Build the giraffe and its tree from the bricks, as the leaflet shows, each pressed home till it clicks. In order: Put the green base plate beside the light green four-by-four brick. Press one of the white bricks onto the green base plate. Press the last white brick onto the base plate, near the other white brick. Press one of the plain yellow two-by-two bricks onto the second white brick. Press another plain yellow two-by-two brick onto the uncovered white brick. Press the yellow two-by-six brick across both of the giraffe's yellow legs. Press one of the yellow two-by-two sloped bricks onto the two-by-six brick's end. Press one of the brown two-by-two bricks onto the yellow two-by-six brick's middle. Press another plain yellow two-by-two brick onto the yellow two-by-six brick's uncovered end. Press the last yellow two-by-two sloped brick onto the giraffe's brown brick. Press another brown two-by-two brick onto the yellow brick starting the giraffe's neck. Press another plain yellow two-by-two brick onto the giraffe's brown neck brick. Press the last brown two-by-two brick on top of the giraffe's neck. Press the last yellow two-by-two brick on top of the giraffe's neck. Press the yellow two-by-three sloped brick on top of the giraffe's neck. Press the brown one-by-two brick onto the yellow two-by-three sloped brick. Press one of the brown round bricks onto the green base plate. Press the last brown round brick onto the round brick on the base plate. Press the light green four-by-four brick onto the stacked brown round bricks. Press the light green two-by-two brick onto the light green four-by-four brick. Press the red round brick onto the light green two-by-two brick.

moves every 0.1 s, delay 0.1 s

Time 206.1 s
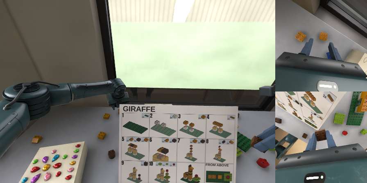C531 R594576301486598515573500568030e636542229 L473612386489591539597500526052e428544311

R561494528500507499500
R549496544499507499500
R532498558499507499500e496493550
R517500567500507499500e492490559
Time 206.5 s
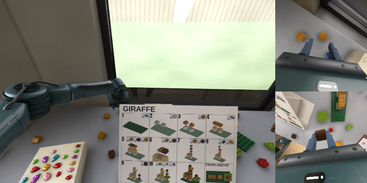C531 R616574314486598516580501560030e636542231 L473612386489591539597500526052e428544311

R508500572501507499500e487490563
R505505571501507498500e481491563
R503513569500507499500
R503528559500506499500
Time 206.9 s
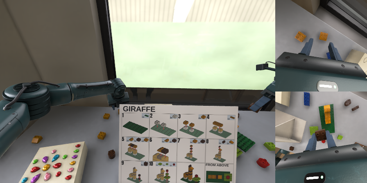C531 R620574343489598517585501553030e631538257 L473612386489591539597500526052e428544311

R501548544501504499500
R501558525501503499500
R501557511
R501541503
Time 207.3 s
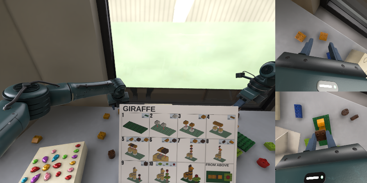C531 R621590358489598518588501548030e623542273 L473611386489591539597500526052e428544311

R500521500
hold
R499501500500500499500
hold
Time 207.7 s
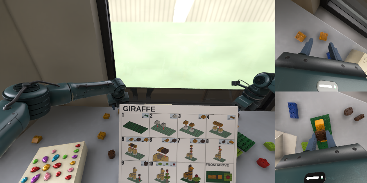C531 R621601358490598518588500547030e623546273 L473611386489591539597500526052e429544311

R500500500
R501502500
R501507499
R500512499e500501500
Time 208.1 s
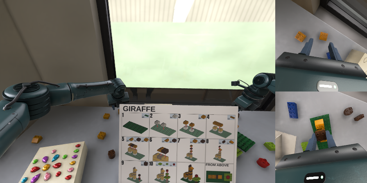C531 R621602358491598518588500547030e623546273 L473611386489591539597500526052e429544311

R500514499e500502500
R500513500e500501500
R500512501e499504501
R500507502
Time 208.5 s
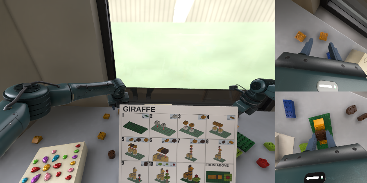C531 R621607358491598518588500547030e623546273 L473611386489591539597500526052e429543311

R499506501
R500508500
R500510500
R500513500
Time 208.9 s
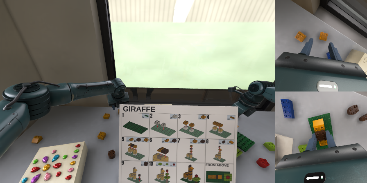C531 R621610359490598519588500547030e623548274 L473612386489591539597500526052e429544311

R500516500
R500516499
hold
R500512499
R500505499
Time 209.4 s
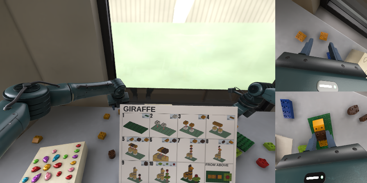C531 R621611359490598519588499547030e623549274 L473612386489591540597500526052e429544312

R500502499
R500501500
hold
hold
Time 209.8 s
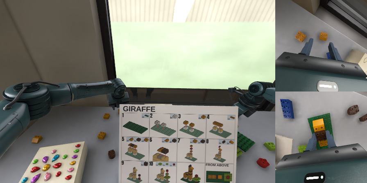C531 R621610359490598519588499547030e623549273 L473612386489591539597500526052e429544311

R500501499
L501508505500501500500
L502523514500502500500
L501533518500502500500
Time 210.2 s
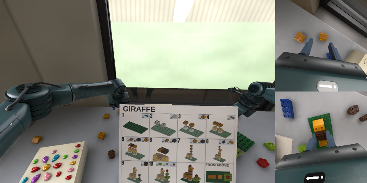C531 R621611359490598519588499547030e623549273 L473614387490591539597500525052e429545311

L500533516
L499524511
L500511505
hold
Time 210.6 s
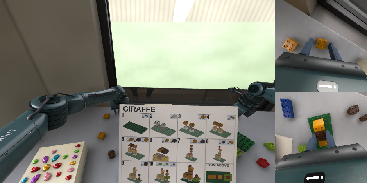C531 R621611358490598519588499547030e623549273 L473625393490591539597500524052e438554312

hold
L499500501500501500500
hold
L500500500
R500501500499501500521 L501500500500500500460
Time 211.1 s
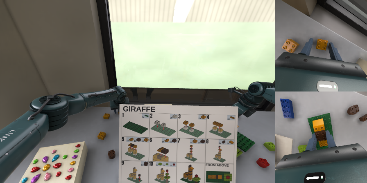C531 R621611358490598519588499547030e623549273 L473626393491591540597500523052e438555311

L500500500500500500460
L500500500500500500460
L500500500500500500461
hold
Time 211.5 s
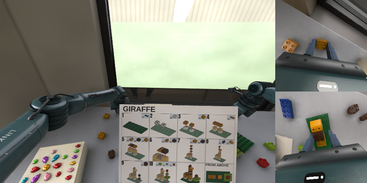C531 R621611358491598518588500547051e623549273 L473626393491591539597500523031e438555311

hold
R500491500 L501492497
R500477500 L503478491
R500460500501499500500 L506460488500498500500e485472500
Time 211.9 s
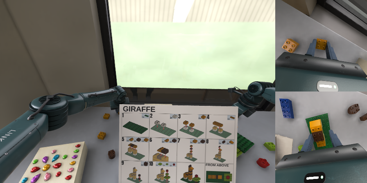C531 R621610358491598518588500547051e622548273 L474625393491591539597500523031e437554311

R500448500 L510446489500495500500e492466501
R500440500500498500500 L516437490500493500500e501464500
R500437500499498500500 L521435489499491500500e511467500
R499434500499498500500 L525434487499490500500e518466499
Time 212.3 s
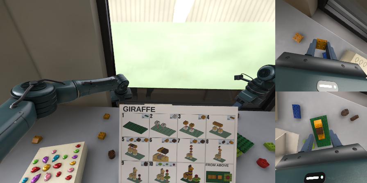C531 R621590358491598518588499548051e623542273 L478604388488591540596500529031e433541312

R499434500 L526434486500489500500e522468498
R499433500500498500500 L525438487500490500500e525469496
R500435500499498500500 L521448489500491500500e525474495
R498434499499498500500 L515464493500494500500
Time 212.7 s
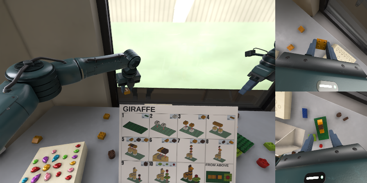C531 R621562358490598518586500551051e619531277 L488577383483591537591500542031e442527311

R494436497499497500500 L507484497
R484446490499494500500 L501496500
R471466481499491499500e504486489
R462485474499489498500e520498478 L500500500
